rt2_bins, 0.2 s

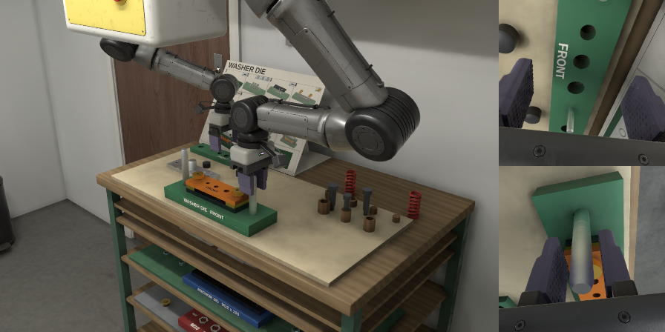R 174 -127 119, 0 0 -100, -100 1 0, 32. L 418 212 70, 0 0 -100, 100 0 0, 82. Base. Camera -620 -875 635, 66 64 -39, 69 -73 -1

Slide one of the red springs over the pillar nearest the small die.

0 128 128 133 128 128 128 169 128 128 128 128 128 128 32 128 128 128
